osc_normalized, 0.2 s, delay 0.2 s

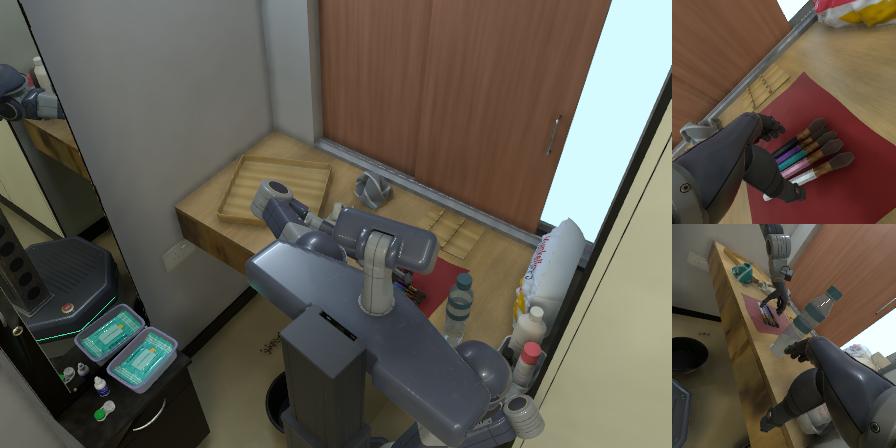R 248 -151 902, 18 25 -95, 54 78 31, 96, tips 15 -12 123, 21 106 124, 4 106 125, -13 107 122, -28 104 102. L 409 218 839, 1 0 -100, -100 -3 -1, 88, tips 15 5 124, 21 -98 125, 4 -98 125, -12 -99 122, -28 -99 105. Base. Camera -515 -427 2235, 50 49 -72, 69 -73 -1

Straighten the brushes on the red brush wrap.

[0.000, 0.000, 0.000, 0.000, 0.000, 0.000, -1.00, 0.000, 0.000, 0.000, 0.000, 0.000, 0.000, 0.000, 0.000, 0.000, 0.000, 0.000, 0.000, 0.000, 0.000, 0.000, 0.000, -0.002, 0.001, 0.000, 0.000, 0.000, -0.82, 0.000, 0.000, 0.000, 0.000, 0.000, 0.000, 0.000, 0.000, 0.000, 0.000, 0.000, 0.000, 0.000, 0.000, 0.000, 0.000, 0.000, 0.000]
